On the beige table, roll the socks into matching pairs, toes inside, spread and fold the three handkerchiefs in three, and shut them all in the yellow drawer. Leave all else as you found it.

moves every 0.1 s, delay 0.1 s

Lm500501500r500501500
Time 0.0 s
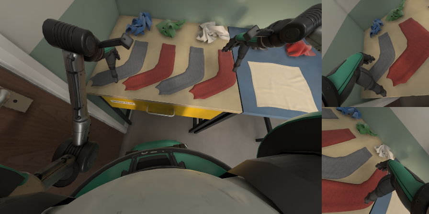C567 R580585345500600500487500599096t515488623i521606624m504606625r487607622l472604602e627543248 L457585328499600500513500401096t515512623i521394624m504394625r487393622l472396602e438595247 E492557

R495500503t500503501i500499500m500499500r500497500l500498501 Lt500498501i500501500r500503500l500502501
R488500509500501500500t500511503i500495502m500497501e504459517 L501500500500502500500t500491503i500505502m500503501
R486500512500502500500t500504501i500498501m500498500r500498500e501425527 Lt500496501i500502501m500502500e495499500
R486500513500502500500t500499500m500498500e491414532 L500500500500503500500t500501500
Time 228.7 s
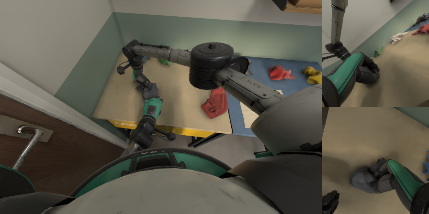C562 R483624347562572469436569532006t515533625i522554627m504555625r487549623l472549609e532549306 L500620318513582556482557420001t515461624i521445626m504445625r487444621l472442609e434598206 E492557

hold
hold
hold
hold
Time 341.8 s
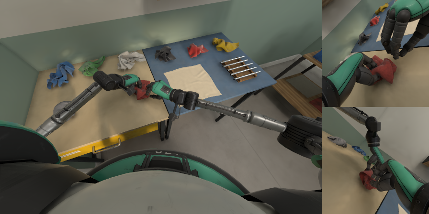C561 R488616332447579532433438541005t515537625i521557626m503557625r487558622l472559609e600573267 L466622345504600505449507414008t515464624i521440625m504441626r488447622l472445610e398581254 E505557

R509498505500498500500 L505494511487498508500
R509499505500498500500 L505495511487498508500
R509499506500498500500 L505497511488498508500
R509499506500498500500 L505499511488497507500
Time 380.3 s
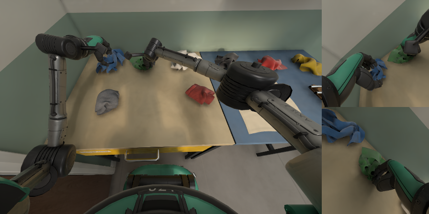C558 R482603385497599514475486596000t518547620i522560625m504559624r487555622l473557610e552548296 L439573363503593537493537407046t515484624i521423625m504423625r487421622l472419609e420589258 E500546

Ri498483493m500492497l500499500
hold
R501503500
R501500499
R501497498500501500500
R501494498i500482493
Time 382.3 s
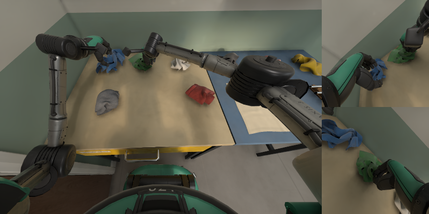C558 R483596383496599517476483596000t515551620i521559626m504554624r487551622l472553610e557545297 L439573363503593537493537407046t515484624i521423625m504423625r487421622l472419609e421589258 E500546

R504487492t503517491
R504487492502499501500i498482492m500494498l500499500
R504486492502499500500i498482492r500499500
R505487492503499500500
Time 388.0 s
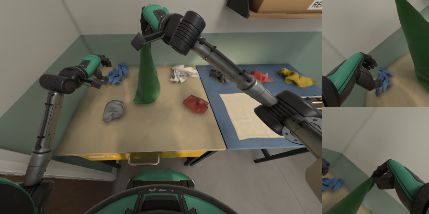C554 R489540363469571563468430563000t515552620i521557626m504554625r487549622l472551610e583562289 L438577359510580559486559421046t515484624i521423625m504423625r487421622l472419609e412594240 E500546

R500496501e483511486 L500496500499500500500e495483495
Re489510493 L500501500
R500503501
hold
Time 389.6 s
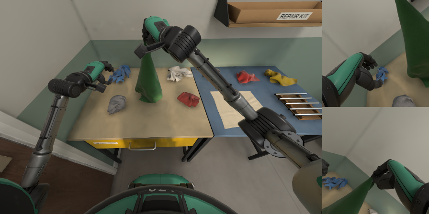C552 R489544366469570564469429563000t515552620i521557626m504554625r487549622l472551610e576572288 L438580362509580559486559421046t515484624i521423625m504423625r487421622l472419609e409594243 E500546

hold
hold
hold
hold
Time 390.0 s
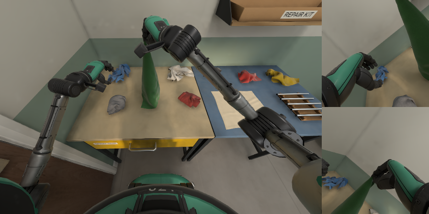C552 R489544366469571563469429564000t515552620i521557626m504554625r487549622l472551610e577572286 L438580362510581558486559420046t515484624i521423625m504423625r487421622l472419609e410593241 E500546

hold
hold
hold
hold
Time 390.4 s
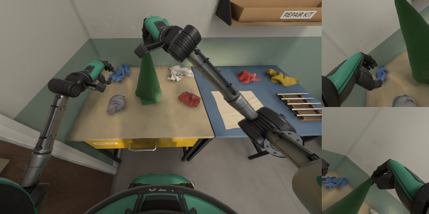C552 R489545366469571563469430564000t515552620i521557626m504554625r487549622l472551610e577572286 L438581361510581558486559420046t515484624i521423625m504423625r487421622l472419609e410593240 E500546

hold
hold
hold
R500500500
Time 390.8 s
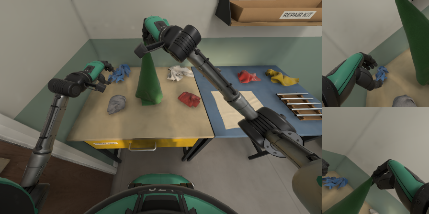C552 R489544366469571563469429564000t515552620i521557626m504554625r487549622l472551610e577572286 L438580362510581558486559420046t515484624i521423625m504423625r487421622l472419609e410593241 E500546

hold
hold
hold
hold
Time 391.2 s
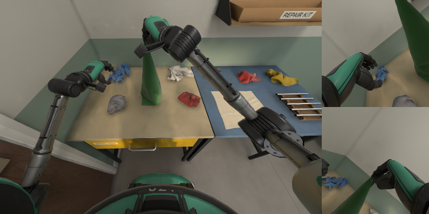C552 R489544366469571563469429564000t515552620i521557626m504554625r487549622l472551610e577572286 L438580362510581558486559420046t515484624i521423625m504423625r487421622l472419609e410593241 E500546

hold
hold
Le505503500
Le518510501
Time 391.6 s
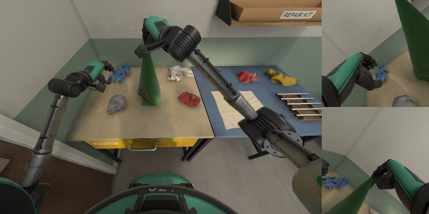C552 R489544366469571563469429564000t515552620i521557626m504554625r487549622l472551610e577572286 L438581362510581558486559420046t515484624i521423625m504423625r487421622l472419609e410593241 E500546

Le530515503
Le537516504
Le538513505
Le539511506
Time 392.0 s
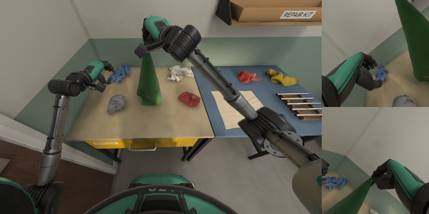C552 R489544366469571563469429564000t515552620i521557626m504554625r487549622l472551610e577572286 L438580361510581558486559420046t515484624i521423625m504423625r487421622l472419609e420598242 E500546

L500500500e540509507
Le533506506
L501500500
hold
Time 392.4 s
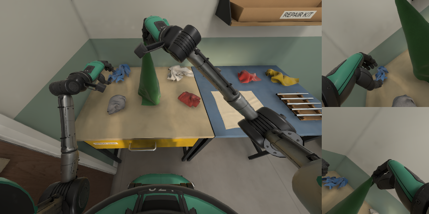C552 R489544366469571563469429564000t515552620i521557626m504554625r487549622l472551610e577572286 L438581362510581558486559421046t515484624i521423625m504423625r487421622l472419609e435602244 E500546

hold
hold
hold
hold
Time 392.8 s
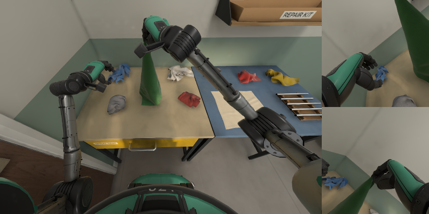C552 R489544366469571563469429564000t515552620i521557626m504554625r487549622l472551610e577572286 L438581362510581558486559420046t515484624i521423625m504423625r487421622l472419609e436602244 E500546

hold
R502497499499494499500 L502501497500501500500
R504495499498488498500 L505502495500503500500e491500493
R506492499498484497500 L507503493501504500500e486499490
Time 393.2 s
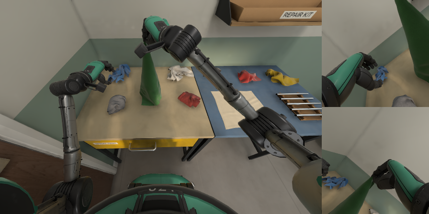C552 R489544365468571562467430563000t515552620i521557626m504554625r487549622l472551610e578571286 L438581361510581558486559420046t515484624i521423625m504423625r487421622l472419609e436602244 E500546

R506492498498484497500 L506504493501504500500e485499489
R506493497497484497500 L506504494501504499500e490500491
R506494497497484498500 L506504494500504499500
R506494498497483498500 L507504494501504499500
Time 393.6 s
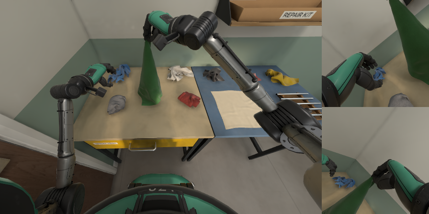C552 R491542365458575552451434556000t515552620i521556626m504554625r487549622l472551610e587563288 L441582359513580558481560422046t515484624i521423625m504423625r487421622l472419609e431602240 E500546

R506494498498484498500 L507504493501504500500
R506494497498484497500 L507504493501503500500
R506494497497484497500 L507503493500503500500
R506495497497484497500 L508504494500504499500
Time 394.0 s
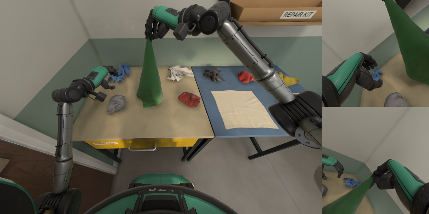C552 R493539363451578539437437545000t515552620i521556626m504554625r487549622l472551610e591556288 L444584356517579558478561424046t515484624i521423625m504423625r487421622l472419609e430602237 E500546

R506496496497484498500 L508504494501504499500
R506497496497484498500 L508504494501504499500
R507496496498484497500 L508504493501504500500
R507497496499484496500 L507503493501504500500
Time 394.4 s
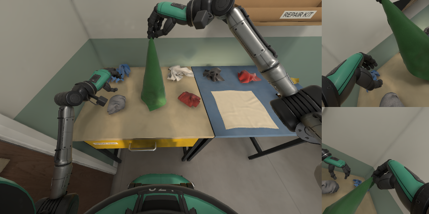C552 R495538361446581524426441532000t514552620i521556626m504554625r487549622l472551610e590554290 L447586354520579558474561426046t515484624i521423625m504423625r487421622l472419609e429602234 E500546

R506497495500485496500 L508503493501504499500
R506498495500485496500 L508504493501505499500
R506497494500485495500 L508504493501505499500
R507498494500485495500 L508504493501505499500
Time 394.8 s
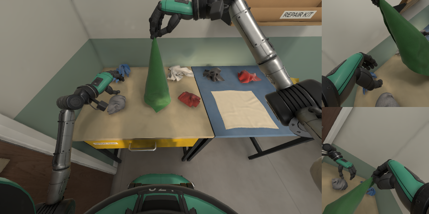C552 R498537359447584512418445515000t514552620i521556626m504555625r487549622l472551610e586551293 L451587351524578558470563428046t515484624i521423625m504423625r487421622l472419609e427602231 E500546

R507498493500485495500 L509504493501504499500
R508499493500486495500 L509505493501504500500
R508498492500486495500 L509504493501505500500
R508498492500485495500 L509504493501505499500
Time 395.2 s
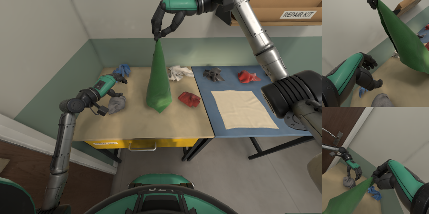C552 R501537356451587502413451497000t514552620i522556626m504555625r487549622l472551610e582547296 L454589348528577557466564431046t515484624i521423625m504423625r487421622l472419609e426602228 E500546

R507498492500485495500 L510504493502505499500
R507498492500485495500 L510505494502504499500
R508499491500486494500 L510505493501504499500
R508499490500485494500 L510504493501505499500e501500495
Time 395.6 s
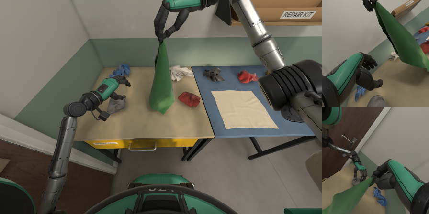C552 R504536352457590492412457479000t514552620i522556626m504555625r487549622l472551610e577542298 L459591345533575557462566435046t515484624i521423625m504423625r487421622l472419609e424601225 E500546

R508499491500486495500 L509503493501505499500e500499496
R505500494500491497500 L506503496
hold
hold
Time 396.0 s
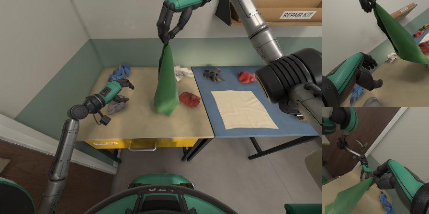C552 R508536348465593486415462463000t514552620i522555626m504555625r487549622l472551610e573538300 L462593343537574556459567438046t515484624i521423625m504423625r487421622l472419609e425601224 E500546

hold
R500499500
hold
hold
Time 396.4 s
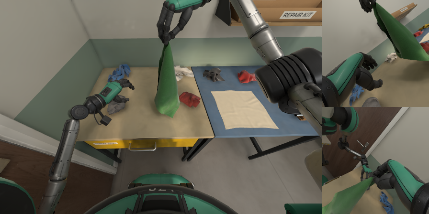C552 R508536348465593486415462463000t514552620i522555626m504555625r487549622l472551610e573538300 L462593343537574556459567438046t515484624i521423625m504423625r487421622l472419609e425601223 E500546

hold
hold
hold
hold
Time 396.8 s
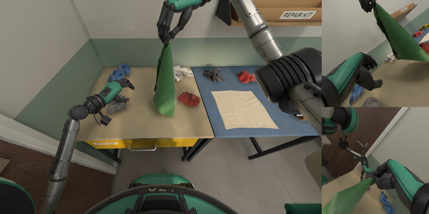C552 R508536348465593486415462463000t514552620i522555626m504555625r487549622l472551610e573537300 L462593343537574556459567438046t515484624i521423625m504423625r487421622l472419609e425601224 E500546

hold
hold
hold
hold
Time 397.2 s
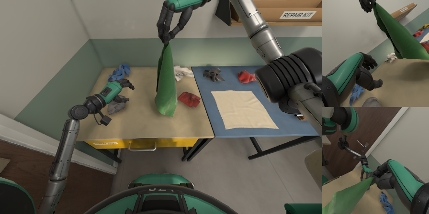C552 R508536348465593486415462463000t514552620i522555626m504555625r487549622l472551610e573537300 L462593343537574556459567438046t515484624i521423625m504423625r487421622l472419609e425601224 E500546

hold
R499498504500505502500 L498498500500499501500
R499495509500511504500 L496497501500498501500
R499494512499515505500 L495497501500498500500
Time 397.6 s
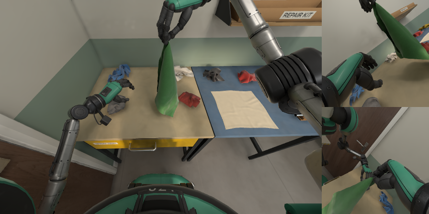C552 R507536349464592486414462465000t514552620i522555626m504555625r487549622l472551610e573538300 L462593343537574556459567438046t515484624i521423625m504423625r487421622l472419609e425601224 E500546

R498495513500515505500e513506496 L495497501499498500500
R497496513500515505500e514506495 L494497501499497500500
R498496513500515505500 L494497501
R498496514500515505500 L494498500500498501500
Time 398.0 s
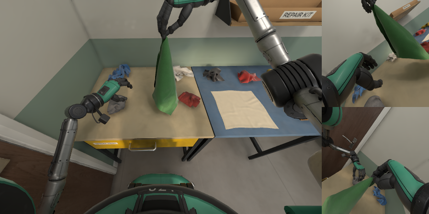C552 R506534354456590494412456483000t514552620i522556626m504555625r487549622l472551610e578540298 L460591344534575556461566436046t515484624i521423625m504423625r487421622l472419609e425601224 E500546

R498496514500515505500 L494498500499498501500
R498497514500515505500 L494498500499497500500
R497498515500515505500 L494498501500497500500
R497498516500515505500 L494498500500497501500
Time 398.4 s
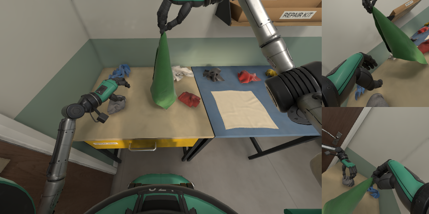C552 R505532361450587503413450502000t514552620i522556626m504555625r487549622l472551610e582543296 L457591344532576557463565434046t515484624i521423625m504423625r487421622l472419609e425601224 E500546

R498499516500515505500 L494498500499498501500
R498499516500514505500 L494499500499498500500
R497499516501514505500 L494499500499497500500
R497500518501515505500 L493500500
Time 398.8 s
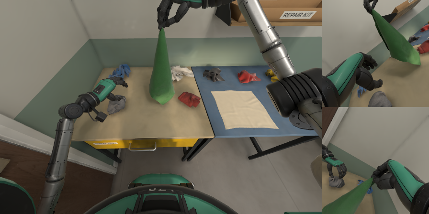C552 R504532368446583514419445520000t514552620i522556626m504555625r487549622l472551610e584546295 L455590344530576557465565432046t515484624i521423625m504423625r487421622l472419609e425601223 E500546

R497500520502514504500 L492499500499497501500
R496501523503514504500 L491500499499497501500
R495501525503514504500 L491500499499497500500
R495502526503514504500e497500501 L491500500500497500500
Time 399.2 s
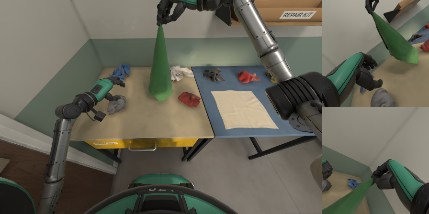C552 R503532377445579526428439534000t514552620i522555626m504556626r487549622l472551610e584548295 L451590344527577557467563430046t515484624i521423625m504423625r487421622l472419609e426601223 E500546

R496502526503514504500t505517491e497499502 L491499500500497501500
R496503524503514504500e497501501 L492499500499497501500
R497503521503514505500e498502500 L493499499499497501500
R497503515504514505500e502503498 L495499500499497500500
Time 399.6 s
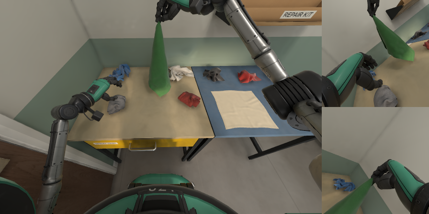C552 R501533387448575539439434545000t514552620i522555626m504556626r487549622l472551610e583548295 L448590344524578558470563428046t515484624i521423625m504423625r487421622l472419609e426601222 E500546

R498504508503513504500e504505497 L497500499499497500500
R499507501501509501500m501491495
R499510496499504499500 L500500500
R500517490498501498500
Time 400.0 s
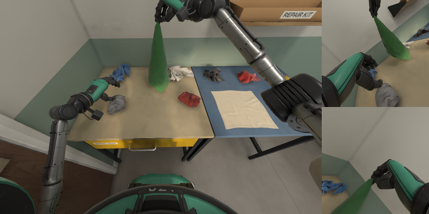C552 R500534392451571550451430552000t514553620i522555626m504556626r487549622l472551610e584549294 L446590344522579558473562426046t515484624i521423625m504423625r487421622l472419609e427602222 E500546

R500523485498500498500 L500501500
R500529480498500497500
R500532477497500497500 L500501499
R500534475497500498500 L500501500
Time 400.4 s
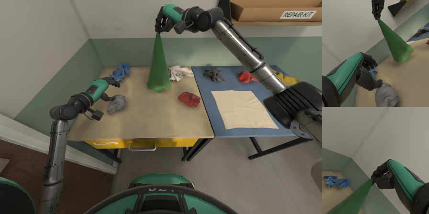C552 R501543387454574549449433554000t514553620i522555626m504556625r487549622l472551610e587554291 L446590344522579558473562426046t515484624i521423625m504423625r487421622l472419609e427602222 E500546

R501535475497500498500 L500502500
R500534475497499498500
R500532475497499497500 L500501500
R500529476497500496500 L500501500499500501500
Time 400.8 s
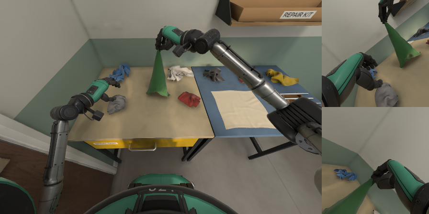C552 R501558376457577546447437556000t514553620i522555626m504556625r487549622l472551610e593561285 L446591344522579558472562426046t515484624i521423625m504423625r487421622l472419609e427602222 E500546

R500527477496500496500 L500501500498500501500
R500526478495500496500 L500500500498500501500
R500527478494500495500 L500500500498500501500
R500527477495500495500e508504491 L501500500498500501500
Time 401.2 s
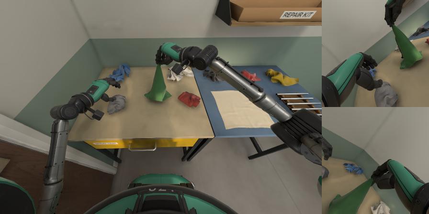C552 R501569367461582542444442560000t514553620i522555626m504556625r487549622l472551610e596566280 L446591344521580556472560425046t515484624i521423625m504423625r487421622l472419609e427602222 E500546

R500527476495499495500e508504490 L501500500498500501500
R500527476495499495500e506506490 L500500500497500501500
R500526476495500496500e505507490
R499526475495500496500 L500501500498500501500
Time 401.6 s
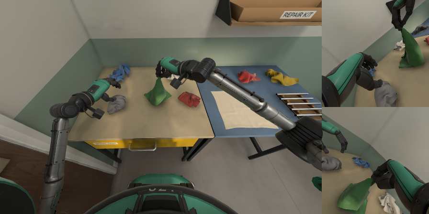C552 R501581357467587536440451563000t514553620i522555626m504556625r487549622l472551610e599569276 L446592344520582554471557423046t515484624i521423625m504423625r487421622l472419609e427602224 E500546

R500525475495500495500 L500501500498500501500
R500523475495500495500 L500500500497500501500
R500523474494500495500 L500500500
R499522474494500495500 L500501501497500501500
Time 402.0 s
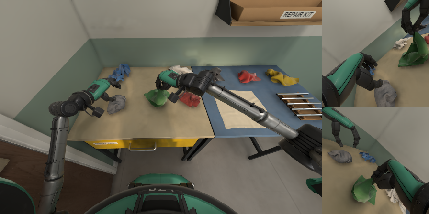C552 R502591347472591530437459566000t514553620i522555626m504556625r487549622l472551610e601571271 L446592344519584551470554421046t515484624i521423625m504423625r487421622l472419609e426602225 E500546

R499522474494500494500 L500502501497500501500
R500522474494500494500 L500501501497500501500
R500521474494500494500 L501501501497500501500
R500520473494500494500 L501501501497500501500
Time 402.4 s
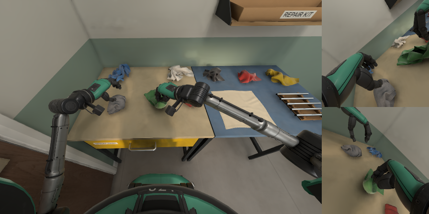C552 R502600336479595523435469569000t514553620i522555626m504556625r487549622l472551610e602574268 L446593344518586547470551419046t515484624i521423625m504423625r487421622l472419609e426602227 E500546

R500519473494500494500 L500502502497500501500
R500519472493500494500 L500502502497500501500
R499519472493500494500 L500502502496500502500
R499518472494499494500 L501502502496500502500
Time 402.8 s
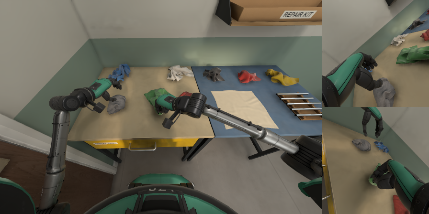C552 R502609325487598514433481572000t514553620i522555626m504556625r487549622l472551610e602576265 L446594344516588544469547417046t515484624i521423625m504423625r487421622l472419609e425601229 E500546

R500517473494499495500 L500502502497500501500
R500510482496500497500 L500501501
R500504493
hold
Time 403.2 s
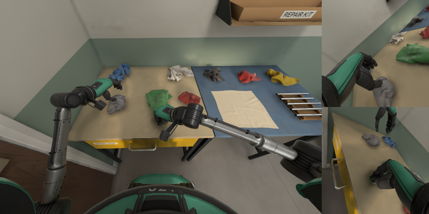C552 R502615314494600507432491572000t514553620i522555626m504556625r487549622l472551610e602578263 L446595345515590540469543415046t515484624i521423625m504423625r487421622l472419609e425601232 E500546

hold
hold
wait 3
R500500501
hold
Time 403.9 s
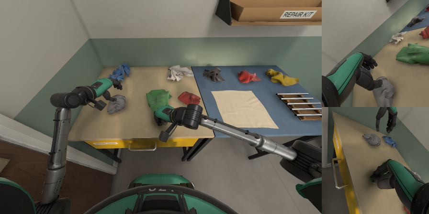C552 R502615314494600507432491572000t514553620i522555626m504556625r487549622l472551610e601578263 L446595345515590540469543415046t515484624i521423625m504423625r487421622l472419609e425601232 E500546

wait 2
R500500498
R499500496 B502500499
R498500494 B505499499
R497499492500499500500 B508499498
